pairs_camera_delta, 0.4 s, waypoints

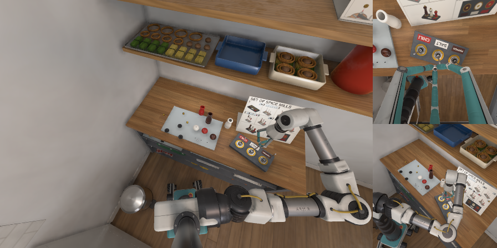R 462 117 841, 0 48 88, 59 71 -39, 8, tips 0 -11 199, 10 6 199, -7 4 199. Base. Camera 1010, -1 -49 -87

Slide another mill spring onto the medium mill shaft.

position x=+16 y=+6 z=+3 rotation rx=-0.2 ry=+0.4 rz=+0.5 grip=-8 thumb thumb_x=+0 thumb_y=+6 thumb_z=-2 index index_x=-10 index_y=-6 index_z=-4 middle middle_x=+10 middle_y=-5 middle_z=-4 | base forward=+0 left=+0 turn_left=-0.1
